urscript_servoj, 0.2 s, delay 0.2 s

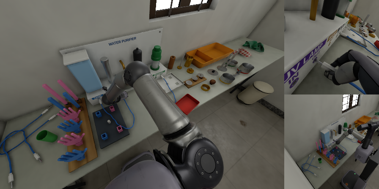R joints 110 -1 26 86 86 63 4, 569 -114 27, 47 -1 -88, -1 -100 0, 0, tips 12 35 102, 15 41 103, 6 38 53, -8 36 48. Torso joints 809. Base. Head -29 53. Camera 117 -37 623, 53 -29 -80, -48 -87 0
servoj([1.9283, -0.0162, 0.4500, 1.5015, 1.5060, 1.1035, 0.0629])
rq_move(255)
set_thumb([0.012, 0.035, 0.102])
set_index([0.015, 0.041, 0.103])
set_middle([0.006, 0.038, 0.053])
set_ring([-0.008, 0.036, 0.048])
set_torso([0.809])
set_base([0.000, 0.000, 0.0000])
set_head([-0.5055, 0.9242])

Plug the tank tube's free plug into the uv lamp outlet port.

servoj([1.8973, -0.0202, 0.4548, 1.4179, 1.5216, 1.1049, 0.0036])
set_thumb([0.020, 0.074, 0.071])
set_index([0.024, 0.005, 0.069])
set_middle([0.005, 0.038, 0.053])
set_ring([-0.009, 0.037, 0.047])
set_base([0.000, 0.000, -0.0001])
set_head([-0.5082, 0.9237])
